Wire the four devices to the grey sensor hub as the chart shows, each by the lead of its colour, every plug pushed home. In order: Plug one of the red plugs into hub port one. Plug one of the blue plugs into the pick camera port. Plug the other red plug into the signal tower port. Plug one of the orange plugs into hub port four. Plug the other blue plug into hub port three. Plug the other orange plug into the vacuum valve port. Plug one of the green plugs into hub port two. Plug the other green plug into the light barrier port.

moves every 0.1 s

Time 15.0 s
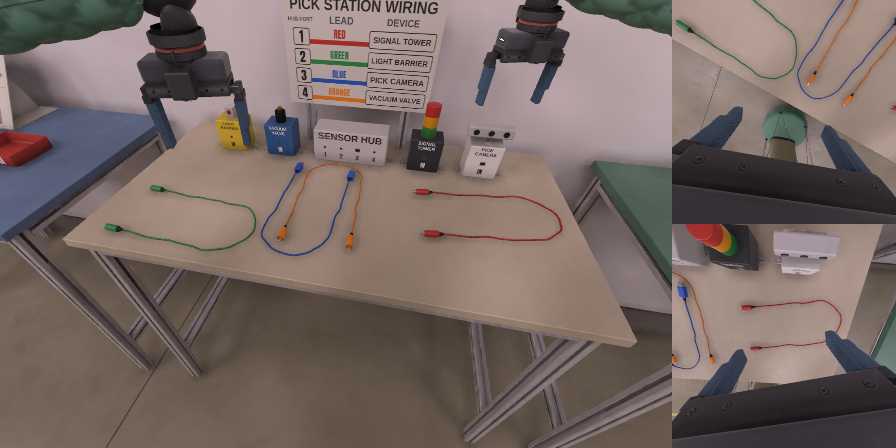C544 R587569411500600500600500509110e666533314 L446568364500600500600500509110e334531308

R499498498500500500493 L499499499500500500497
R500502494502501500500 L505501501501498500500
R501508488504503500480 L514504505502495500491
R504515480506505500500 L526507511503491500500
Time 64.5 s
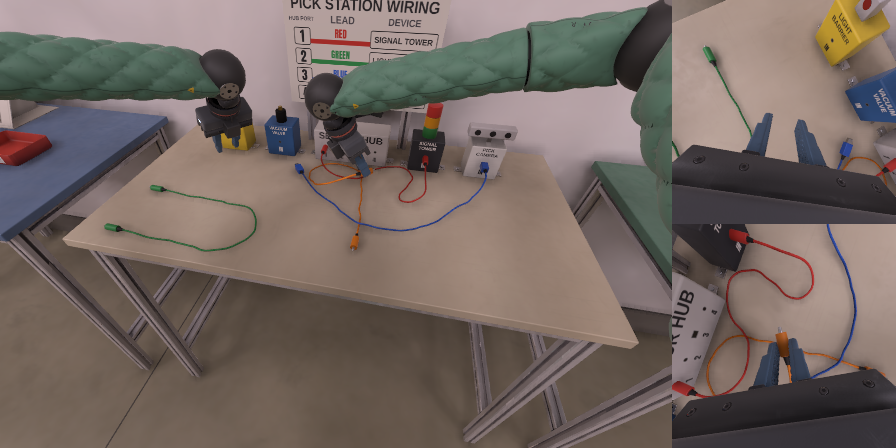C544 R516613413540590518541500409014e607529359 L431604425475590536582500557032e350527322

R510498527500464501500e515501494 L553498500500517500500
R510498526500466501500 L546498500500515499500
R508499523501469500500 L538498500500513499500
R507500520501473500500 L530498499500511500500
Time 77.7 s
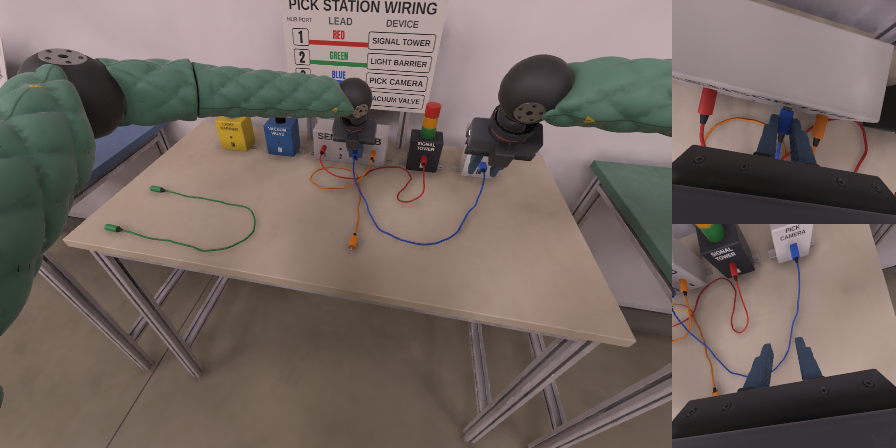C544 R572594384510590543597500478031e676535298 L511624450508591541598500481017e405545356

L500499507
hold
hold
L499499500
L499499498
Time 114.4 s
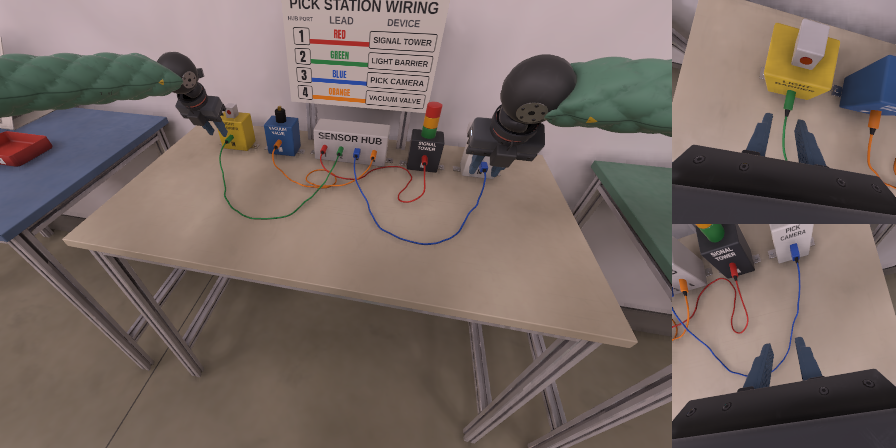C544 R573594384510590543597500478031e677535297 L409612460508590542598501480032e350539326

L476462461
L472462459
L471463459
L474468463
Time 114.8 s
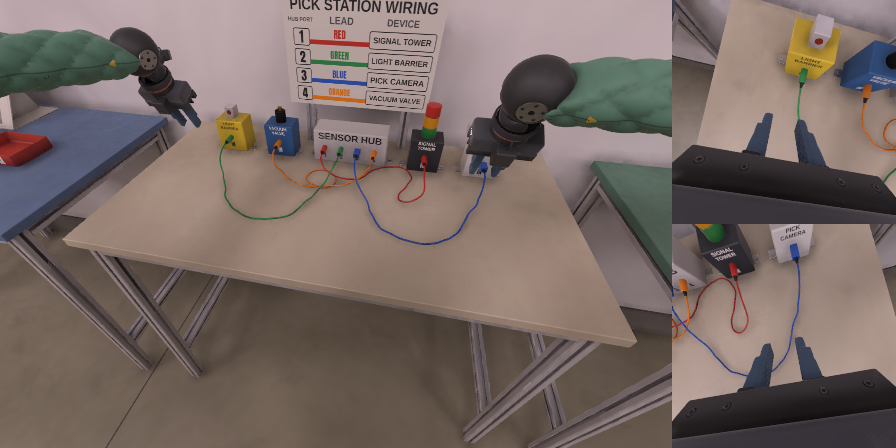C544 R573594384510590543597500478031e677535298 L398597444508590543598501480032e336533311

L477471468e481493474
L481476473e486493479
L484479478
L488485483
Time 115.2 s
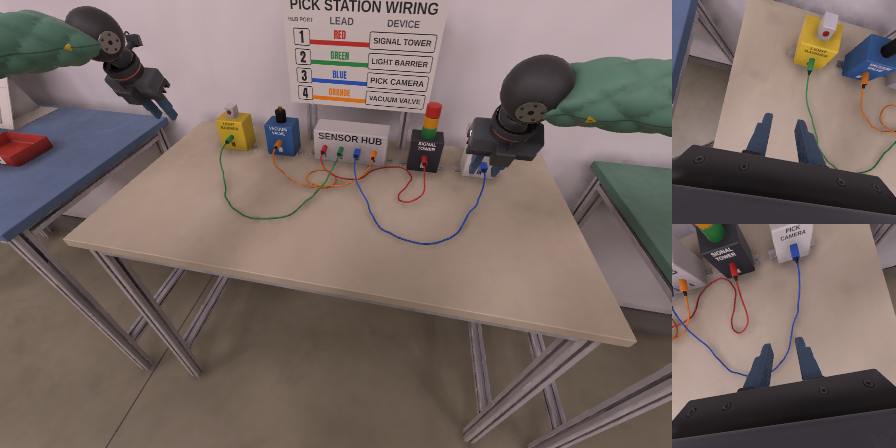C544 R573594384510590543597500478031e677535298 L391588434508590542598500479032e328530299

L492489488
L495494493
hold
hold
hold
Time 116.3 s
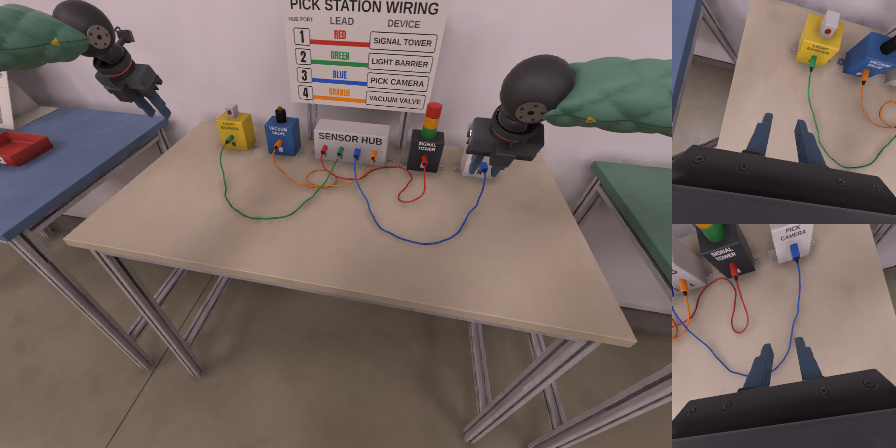C544 R573594384510590543597500478031e677535298 L390586432508590542598500480032e326529296

hold
hold
hold
hold
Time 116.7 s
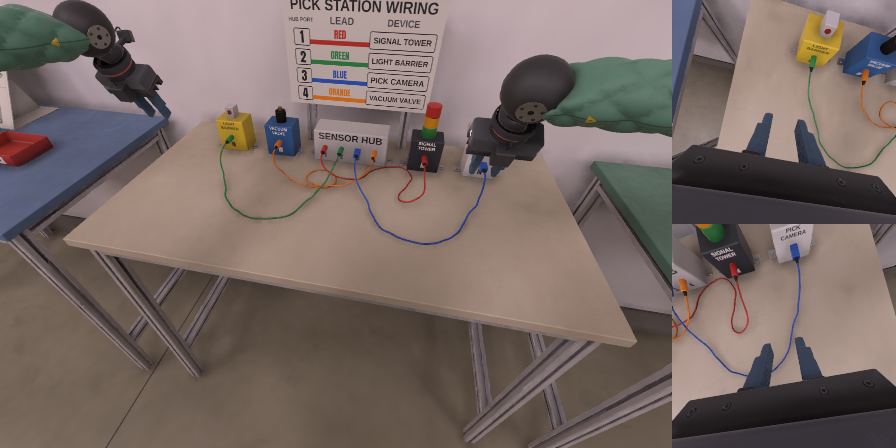C544 R573594384510590543597500478031e677535298 L390586432508590542598500479032e326529296

hold
hold
hold
hold
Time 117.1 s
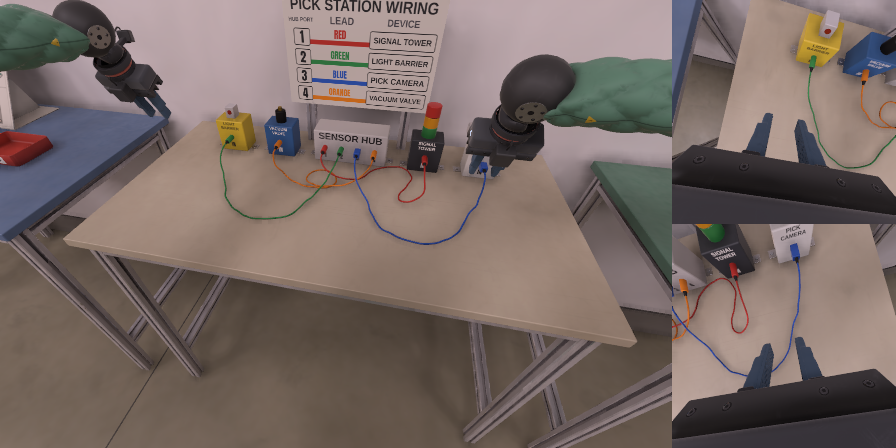C544 R573594384510590543597500478031e677535298 L390586432508590542598500479032e326529296

done
